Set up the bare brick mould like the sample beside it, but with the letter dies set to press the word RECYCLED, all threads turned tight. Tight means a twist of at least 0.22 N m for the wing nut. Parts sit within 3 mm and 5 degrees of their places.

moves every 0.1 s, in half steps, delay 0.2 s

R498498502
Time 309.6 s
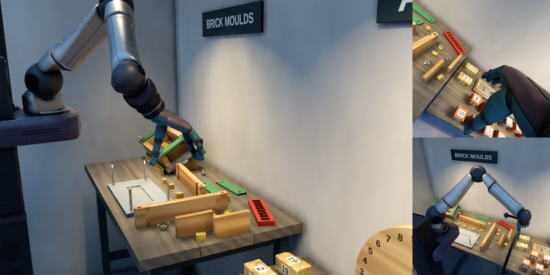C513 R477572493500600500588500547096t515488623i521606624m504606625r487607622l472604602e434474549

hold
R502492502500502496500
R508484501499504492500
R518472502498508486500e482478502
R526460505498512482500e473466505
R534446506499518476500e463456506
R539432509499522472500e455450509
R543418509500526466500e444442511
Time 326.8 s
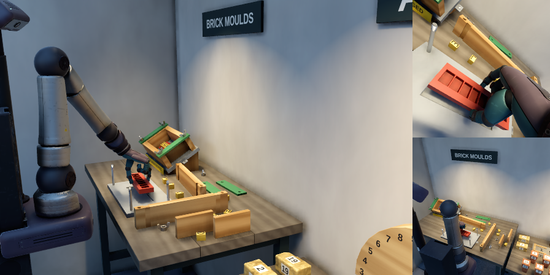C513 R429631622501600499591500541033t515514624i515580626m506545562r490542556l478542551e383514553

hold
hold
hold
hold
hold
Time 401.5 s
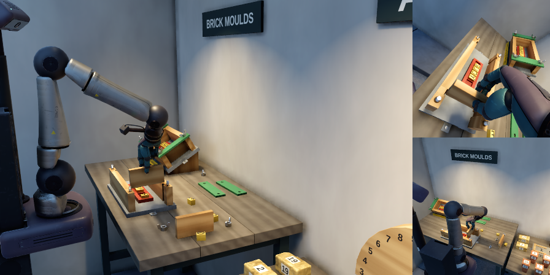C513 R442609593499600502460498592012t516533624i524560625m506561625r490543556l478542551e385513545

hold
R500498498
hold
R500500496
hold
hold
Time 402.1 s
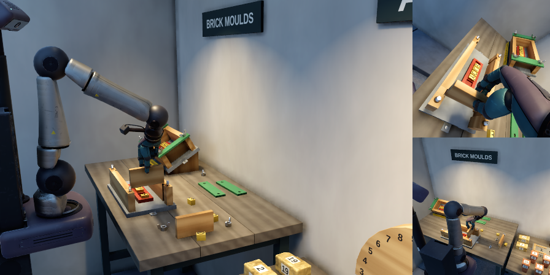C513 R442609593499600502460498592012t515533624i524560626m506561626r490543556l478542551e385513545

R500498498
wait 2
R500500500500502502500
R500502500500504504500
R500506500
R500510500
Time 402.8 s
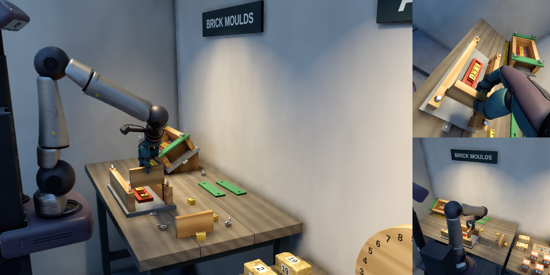C513 R442609592499600501460498592012t515533624i524560626m506561626r490543556l478542551e385513545

R498514498500502500500
R498514498
R498510498
R500506498
hold
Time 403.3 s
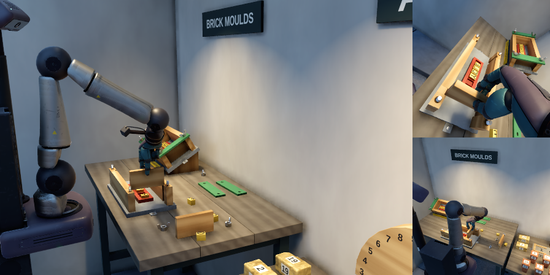C513 R442611593497600501462498593012t515533624i524560626m506561626r490543556l478542551e386513545

hold
hold
R498518498
R498540498
R498558498
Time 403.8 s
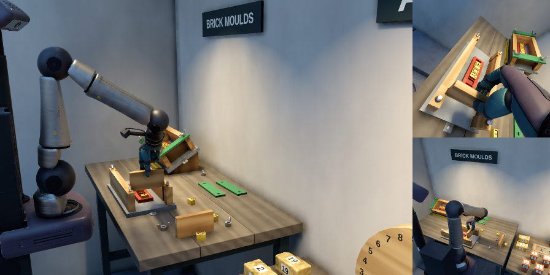C513 R442612593497600501463498593012t515533624i524560626m506561626r490543556l478542551e387514545

R500566500
R500564498
R500556498t500506498i500496499
R498540498t500502500i500499500m500499500
Rt500499500i500501500m500501500
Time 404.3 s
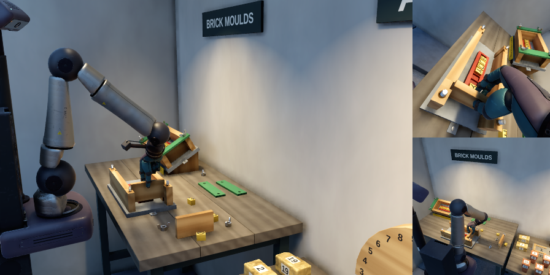C513 R442624593497600501462498593012t515533624i524560626m506561626r490543556l478542551e394514547

R498506498t500497500i500503500m500503500
R498492498t500495500i500505500m500505500
R498478498t500493500i500507500m500506500r500498504l500498504
R498464498t500496500m500504499r500499504l500499503
R500458498r500498507l501498505
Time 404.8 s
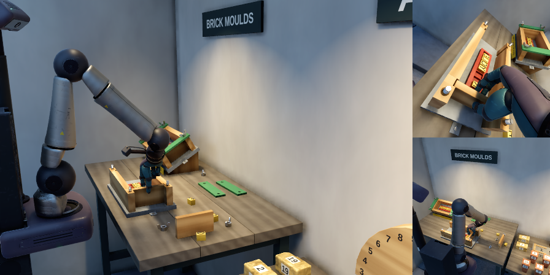C513 R442627593497600501463498593021t515529624i524564626m506565626r490543556l478542551e398515548

R500458498l501500503
R500470500r500501503l500500503
R498482500r500500502l500500502
Rr500500502
Rl500500501
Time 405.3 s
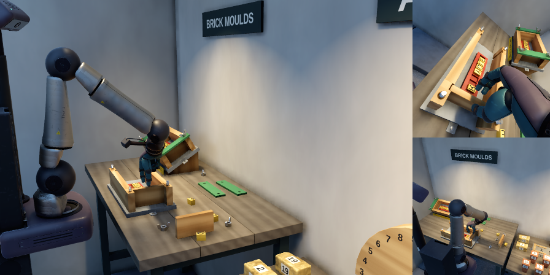C513 R442620593498600501463498593027t515526624i524568626m506568625r490541564l478540557e392514546

Rl500500501
hold
Rt500499500i500501500m500499500
Rt500491502i499511502m500493496
Rt500478502i497524502m499479477r500499501
Rt500470500i495531499m500478462l501499501
Rt500472497i493524496m499489462
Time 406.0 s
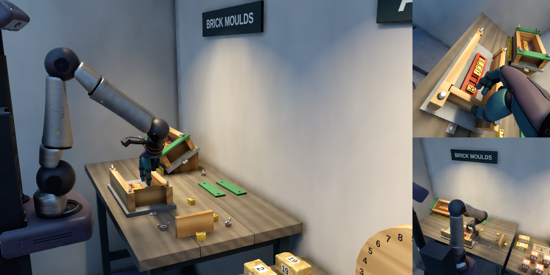C513 R442620593498600501462498593034t515520626i523576628m506562622r490541566l478540559e392514546

Rm501496478
Rm501498491
Rm501499494
Ri499502499
R500498498t500506501i499497501
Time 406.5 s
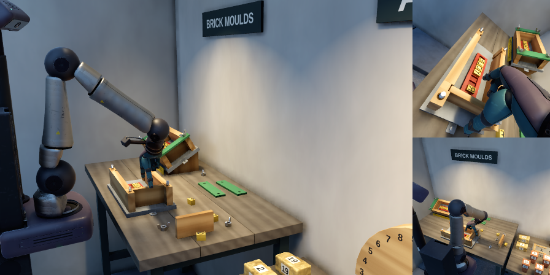C513 R442620593497600501463498593070t515488623i516604625m506543578r490540567l479539560e392514546

R505490495500498500500t500517502i499488501
R513476492500496500500i500488500
R532470482500492500500t500512500i500490499
R554468472500488498500t500510500i500490500
R575478463500484498500t500511499i500487500
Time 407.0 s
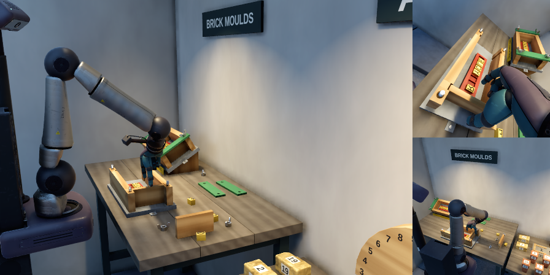C513 R443618592498600501461498592048t515503625i515590625m506544574r490540567l479539560e392514546

R590486457500484498500t500501500i500498500
R599496452498484498500t500505500i500495500m500500499r500501498l500500499
R603502450498486498500t500503500i500496500m499500500r500500499l500501500
R603508450498486498500t500503500l500500501
R603514450500488498500t500503500r500500501l500500501
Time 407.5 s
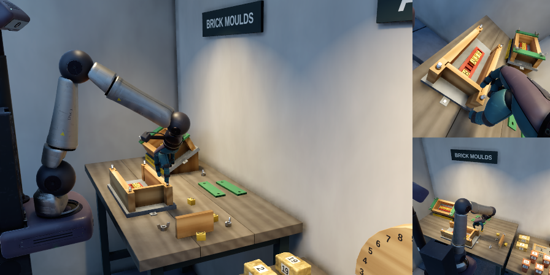C513 R459614585499600501452499588033t515513625i515579626m506544574r490540565l479539559e402516547

R601520450500490498500t500504500i500495500r500501500l500500499
R601524450500492498500t500501500i500499500m501500500r500500501l500500499
R599530452500492500500t500501500
R596536453498494500500l500500501
R592546455498494498500e589560499
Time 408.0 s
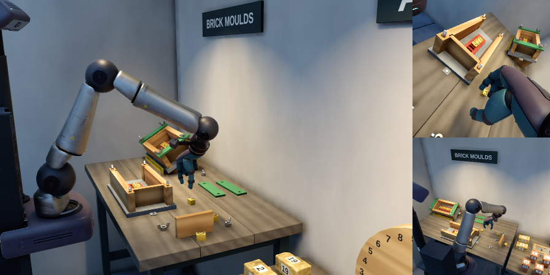C513 R480618575499600501445499584026t515517625i515575626m506543574r490540566l478539559e420523547

R588554456r500500499
R573560465500496498500
R556564473
R534560482
R517552490
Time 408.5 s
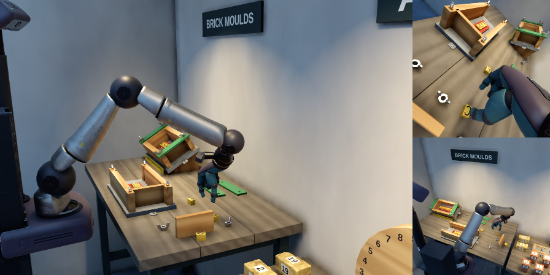C513 R498628566500600500442500582027t515518625i515576625m507543574r490540566l478539560e438535546

R504536497
hold
hold
hold
hold
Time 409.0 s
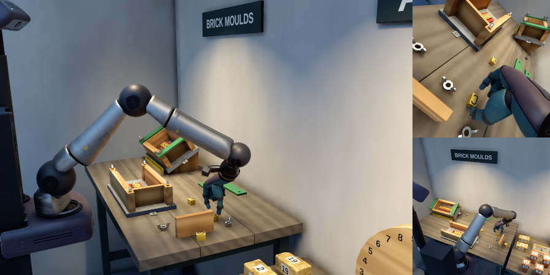C513 R501636565500600500442500581027t515518625i515576625m507543574r490540566l478539560e444541545

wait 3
R498498502
hold
hold
R498498500
hold
hold
R498520498t500501500i500499500
R498536498500498500500t500506500i500494500
R498538498t500502500i500498500
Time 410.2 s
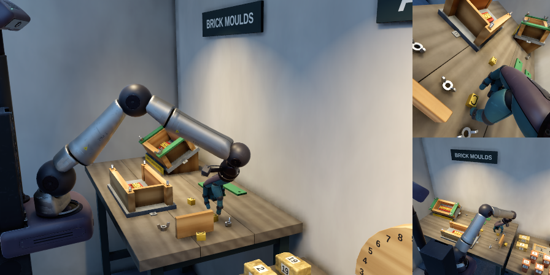C513 R501636565500600500442500581027t515518625i515576625m507543574r490540566l478539560e444541545

R498524500t500507499i500494499m500500499r500500499l501500499
R498510500t500505500i500495500m499500500r500500501l501500500
Rr500500501
Rt500503500i500496500m500500501
Rt500504500i500495500
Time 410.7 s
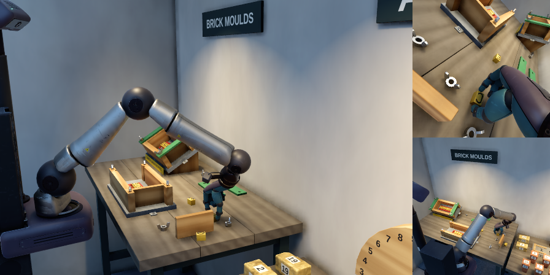C513 R501642565500600500441500581016t515525624i515569625m506543574r490540566l479539560e446544544

Rt500503499i500496499r500500499l500500499
Rt501507498i501493498m500500498r500500498l500500498
Rt501511497i501489497m500500497r500500497l500500497
Ri501490497m500500497r500500497
R498484500t501511497i502489497m500500497r500500497l501500497
R498458500i502490497m500500497r500500497
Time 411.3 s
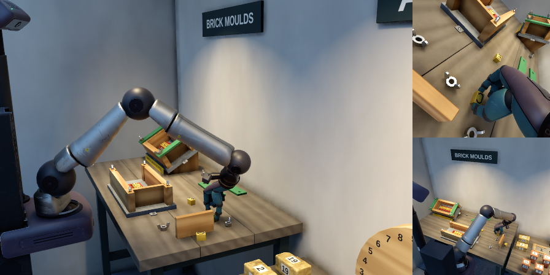C513 R501642565500600500441500581012t515527624i515566625m506543572r490540564l479539558e446544544

R498434502500512500500m500500497r500500497l501501498
R498422504500530500500m500500497r500500497l500500498
R495420509500554500500
R492426515500572500500m500500497r500501498l500500498e431438508
R491432523500586500500
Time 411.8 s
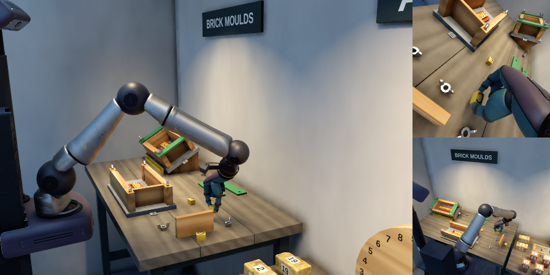C513 R501633565500600500449500586012t515528624i516566625m507543567r491540559l479540554e443540544

R488436529500592500500m500500497r499501498l500501498
R483438536500594500500
R477440541500594500500
R467440552500594498500m500502499r500502499l500501499
R456440565502594498500
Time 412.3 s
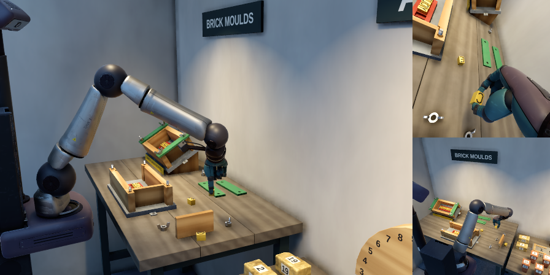C513 R499619571500600500506500600012t515528624i516566625m507544563r490541557l479541551e427527546

R443442574502590498500
R428450582502582500500
R417458585500572500500
R407468581500558498500
R404478579500548498500
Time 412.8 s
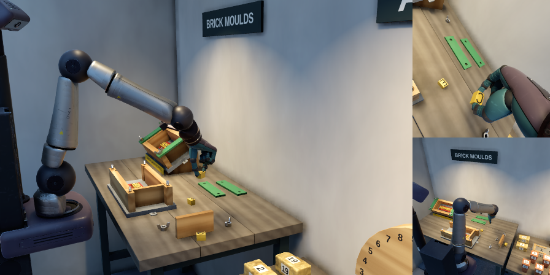C513 R489609585499600500563501577013t515528624i516566625m507545563r490542556l478541551e400516550

R394488574502538498500
R387498571502532500500
R377510568502528500500
R369522563500524500500
R366536556500520500500
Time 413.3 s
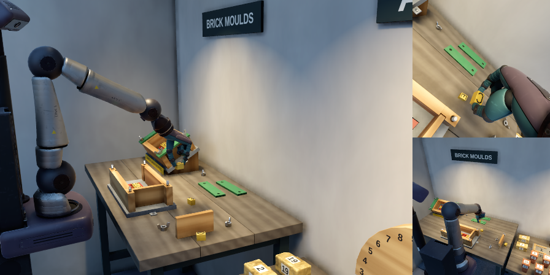C513 R468606601500600500584500555013t515528624i516566625m507545563r490542556l478541551e381513544

R365552548500516498500
R372570539502512498500
R387588531502508500500
R411596521502506500500
R442592513
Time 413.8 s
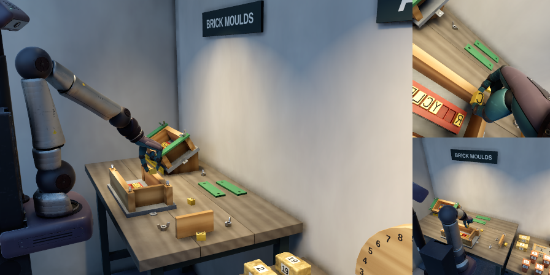C513 R442616611501600499589500545013t515528624i516566625m507545563r490542556l478541551e374513538

R467572506
R484544502
hold
R498504498
hold
